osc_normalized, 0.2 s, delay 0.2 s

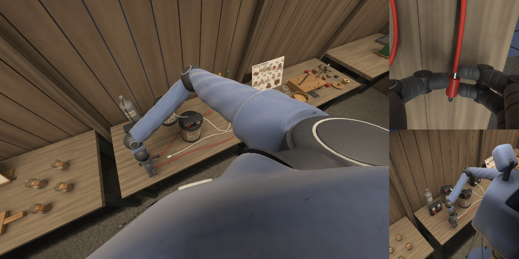R 480 127 36, 0 4 -100, -100 1 0, 9, tips 0 -17 157, 15 13 158, -15 14 159. Base. Head -26 58. Camera 120 -33 970, 47 -23 -85, -44 -90 0

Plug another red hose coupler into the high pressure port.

[0.171, -0.039, 0.034, -0.005, 0.004, -0.338, 1.00, 0.000, 0.000, 0.000, 0.000, 0.000, 0.000, 0.000, 0.000, 0.000, 0.000, 0.000, 0.000, 0.000, 0.000]
